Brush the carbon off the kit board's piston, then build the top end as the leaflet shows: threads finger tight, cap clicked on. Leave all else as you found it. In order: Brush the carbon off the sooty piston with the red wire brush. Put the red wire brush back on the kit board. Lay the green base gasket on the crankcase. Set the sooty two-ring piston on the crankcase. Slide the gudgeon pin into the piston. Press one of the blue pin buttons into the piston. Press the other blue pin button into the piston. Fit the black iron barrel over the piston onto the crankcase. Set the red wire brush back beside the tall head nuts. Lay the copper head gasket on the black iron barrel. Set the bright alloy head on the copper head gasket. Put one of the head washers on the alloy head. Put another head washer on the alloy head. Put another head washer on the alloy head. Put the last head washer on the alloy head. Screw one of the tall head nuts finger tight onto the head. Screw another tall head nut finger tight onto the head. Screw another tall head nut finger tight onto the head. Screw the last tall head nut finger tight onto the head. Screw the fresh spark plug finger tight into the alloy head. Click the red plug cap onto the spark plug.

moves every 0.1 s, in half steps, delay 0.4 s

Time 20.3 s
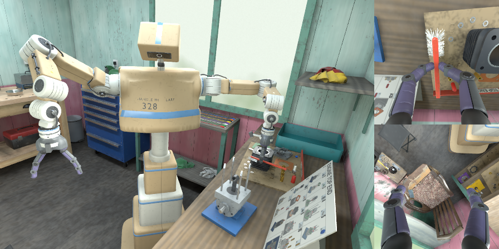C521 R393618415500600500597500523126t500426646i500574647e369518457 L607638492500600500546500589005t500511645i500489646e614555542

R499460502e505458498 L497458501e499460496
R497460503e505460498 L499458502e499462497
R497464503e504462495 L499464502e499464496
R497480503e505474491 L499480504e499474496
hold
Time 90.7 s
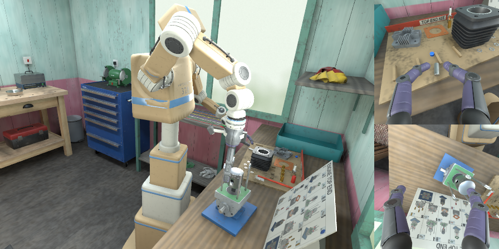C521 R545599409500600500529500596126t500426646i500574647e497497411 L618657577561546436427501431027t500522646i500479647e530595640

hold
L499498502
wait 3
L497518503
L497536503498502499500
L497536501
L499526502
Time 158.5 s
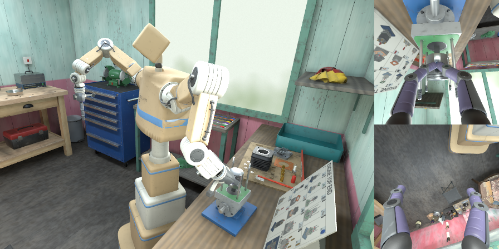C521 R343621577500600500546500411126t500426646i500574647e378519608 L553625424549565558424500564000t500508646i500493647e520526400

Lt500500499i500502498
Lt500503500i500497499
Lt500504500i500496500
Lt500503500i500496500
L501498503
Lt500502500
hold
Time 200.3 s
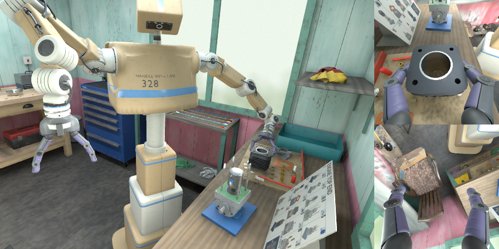C521 R420589386500600500588500547126t500426646i500574647e387487421 L617640520459554427413500549098t500556646i500442647e592560566

hold
hold
L497488503
L497486501
L497480501
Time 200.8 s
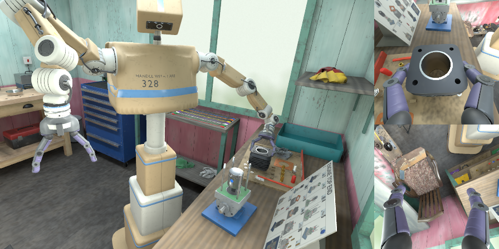C521 R420589386500600500588500547126t500426646i500574647e387487421 L616640519459554427413501549098t500556646i500442647e592560567

L496476501
L494472498
L491468495
L488464492
L486462486499502502500
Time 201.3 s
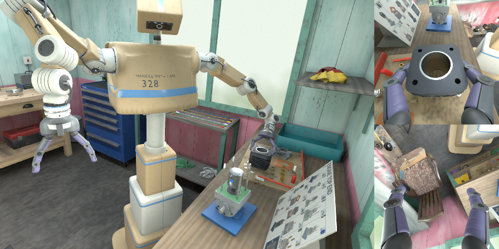C521 R420589386500600500588500547126t500426646i500574647e387487421 L616638519459554427413500549098t500556646i500442647e593558567

L482462479
L480460474498502499500
L476458471498502499500
L475454468
L473454467500504500500
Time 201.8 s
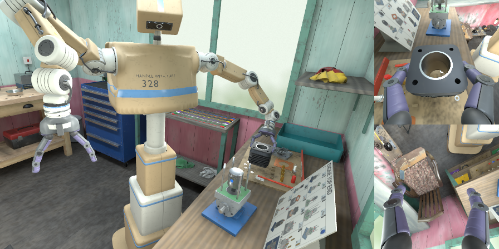C521 R420589386500600500588500547126t500426646i500574647e387487421 L614633517458554427413500549098t500556646i500442647e595550571

L473454467
L473452467498504499500
L473452467
L473454467
L473452467500502500500
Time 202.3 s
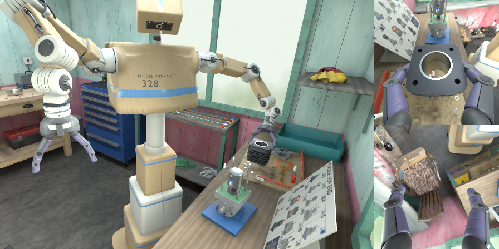C521 R420589386500600500588500547126t500426646i500574647e388487421 L608623506457554428414500551098t500556646i500442647e597539574

L474452465500504500500
L474454465
L474452465
L473454467498502499500
L473460469500502500500t500476497i500535493
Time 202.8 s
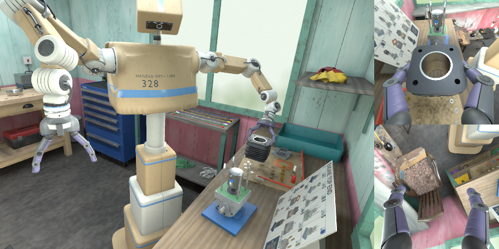C521 R420589386500600500588500547126t500426646i500574647e387487421 L601613497456555429415500553097t500556646i500442647e597532576

L473468467t500480495i500523492
L476470466502502501500t500517501i500498503
L482480479t500510502i500496505
L491490495500502500500t500500502i500495505
Lt500495500i500502501
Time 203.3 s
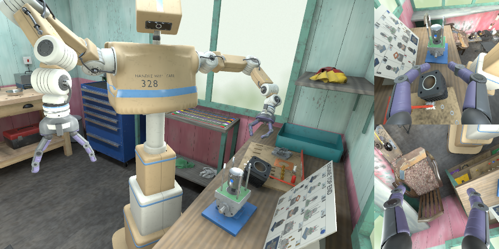C521 R419589386500600500588500547126t500426646i500574647e388487421 L594601487454554429416501555031t500530645i500482643e597529576

Lt500495500i500504500
Lt500495500i500504500
Lt500495500i500504500
Lt500495500i500504500
L497496501t500495500i500504500
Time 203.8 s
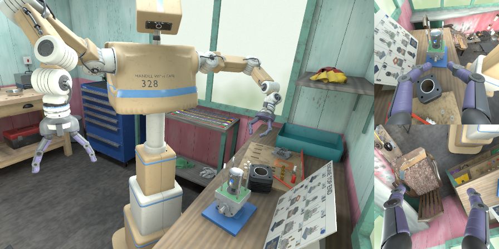C521 R420589386500600500588500547126t500426646i500574647e388487421 L592598483454555430417501556030t500530646i500483646e597529576

Lt500495500i500504500
Lt500495500i500504500
Lt500495500i500499500
Lt500495500
Lt500495500i500498500
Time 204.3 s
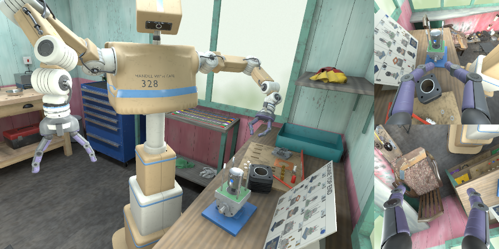C521 R420589386500600500588500547126t500426646i500574647e388487421 L592598483453555430417501556019t500524646i500488646e597529576

Lt500495500
Lt500495500
Lt500495500
Lt500495500
Lt500495500
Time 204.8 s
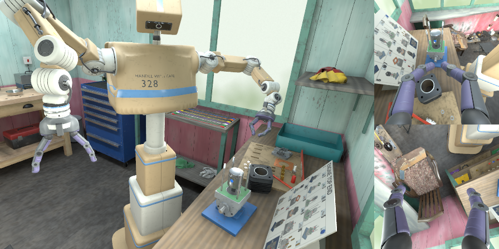C521 R420589386500600500588500547126t500426646i500574647e388487421 L592598483453555430417501556011t500516646i500489646e597529576

Lt500495500
Lt500495500 B500501502
Lt500492496i500513495 B500505510
Lt500485492i500525488 B501512522
Lt500481487i500532481 B501520536
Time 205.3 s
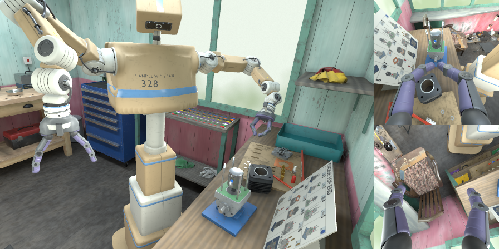C521 R420589386500600500588500547126t500426646i500574647e388487421 L592598483453555430417501556004t500510646i500489646e597529576

Lt500486492i500524487 B500526548
Lt500492496i500514494 B500531557
Lt500500499i500504499 B500535565
Lt500502500i500501500 B500538570
Li500500499 B500540573
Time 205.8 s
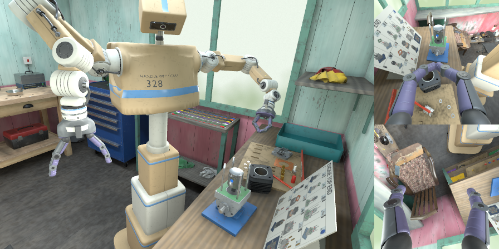C521 R436589385500600500584500555126t500426646i500574647e399487418 L599598496460555427413501549000t500504644i500493645e598529586

B500541575
B500539572
Lt500502501i500498502 B500536567
Lt500500501i500500502 B500533561
Lt500499501 B500529553
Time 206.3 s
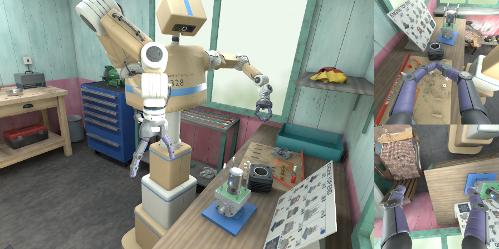C521 R489589393500600500567500574126t500426646i500574647e442487415 L618598543480555419403501525000t500507645i500492645e593529627

Li500504500 B500522541
Lt500496498i500509496 B500515529
Lt500487493i500521489 B501509516
Lt500479487i500531480
Lt500485492i500523487
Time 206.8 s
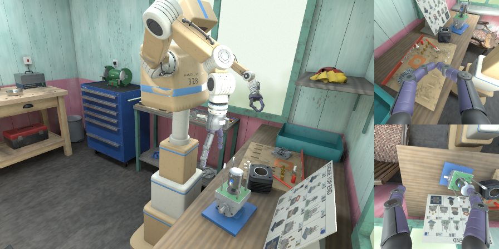C521 R532589411500600500548500588126t500426646i500574647e483487422 L624599587499554416400500502000t500507646i500491647e579529665

Lt500493496i500513493
Lt500500499i500503499
Lt500501500i500501499
L497498501
hold
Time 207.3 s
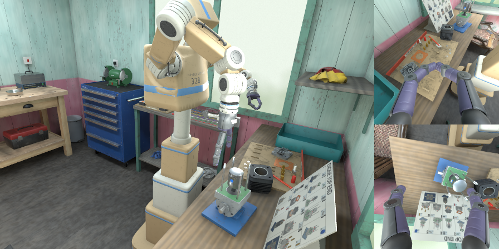C521 R539589415500600500544500590126t500426646i500574647e493487425 L623598593502555416400501498000t500505645i500494646e574529673

Lt500499499
hold
hold
hold
R493494495
R486490486498502499500 Lt500498500
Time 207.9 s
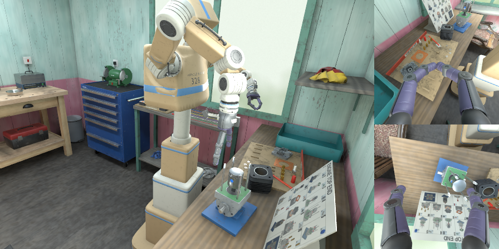C521 R539589415500600500544500590126t500426646i500574647e493487425 L624598594502555416400501498000t500507645i500493646e574529672

R476486479498504499500 Li500503499
R468482472499506497500
R459480466497508497500 Lt500503501i500497501
R449478463497508497500 Lt500501499i500502499
R443480463499510496500 Lt500500499
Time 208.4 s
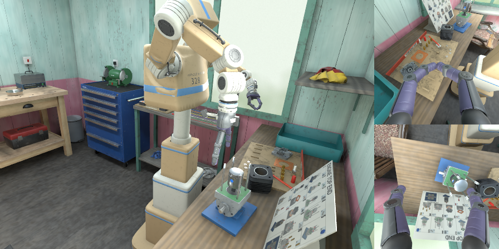C521 R537588413500600499545501589126t500426646i500574647e491486425 L624598594502555416400501498000t500507645i500493646e574529672

R437482467501510496500 Lt500491495i500514493
R431488474503510497500 Lt500484491i500524486
R429496484506508496500 Lt500483491i500524485
R431504493509506493500 Lt500491495i500514492
R437514505513504492500 Lt500498499i500504498
